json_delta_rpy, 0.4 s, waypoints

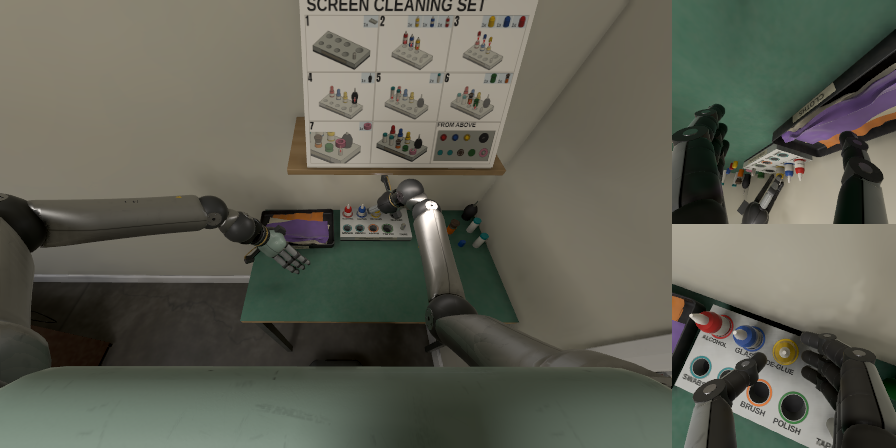R 705 -162 78, 45 22 -87, 42 -91 -1, 39, tips 0 -29 145, 23 27 147, 0 28 146, -23 27 147. L 517 150 94, 23 -39 -89, 85 52 -1, 126, tips 0 75 145, 23 -74 147, 0 -74 147, -23 -74 147. Base. Head 0 54. Camera 128 1 784, 58 0 -81, 0 -100 0

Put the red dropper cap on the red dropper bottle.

{"right": {"position": {"x": -43.2, "y": -25.5, "z": 23.6}, "rotation": {"roll": 0.0, "pitch": -0.8, "yaw": -12.8}, "thumb": {"thumb_x": 0.0, "thumb_y": -0.1, "thumb_z": -0.1}, "index": {"index_x": 0.0, "index_y": 0.1, "index_z": -0.1}, "middle": {"middle_x": 0.0, "middle_y": -0.1, "middle_z": 0.1}, "ring": {"ring_x": 0.0, "ring_y": 0.7, "ring_z": -0.1}}, "left": {"position": {"x": -0.1, "y": 0.0, "z": 0.0}, "rotation": {"roll": 0.1, "pitch": 0.0, "yaw": 0.0}, "thumb": {"thumb_x": 0.0, "thumb_y": -0.3, "thumb_z": 0.3}, "index": {"index_x": 0.0, "index_y": -0.1, "index_z": 0.0}, "middle": {"middle_x": 0.0, "middle_y": 0.6, "middle_z": 0.3}, "ring": {"ring_x": 0.0, "ring_y": -0.2, "ring_z": 0.1}}, "base": {"forward": 0.0, "left": -0.1, "turn_left": 0.0}}
